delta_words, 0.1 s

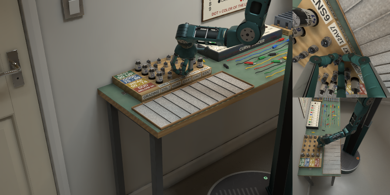R 125 804 1635, -14 97 18, -41 11 -90, 15, tips 0 -18 152, 10 6 150, -16 9 152. Base. Camera 859, -2 49 87, 100 4 0

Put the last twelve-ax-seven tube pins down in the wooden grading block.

R right 1 up 1 near 2 tipaway 0 close 3t500503499i502501501m503497499 B500500500
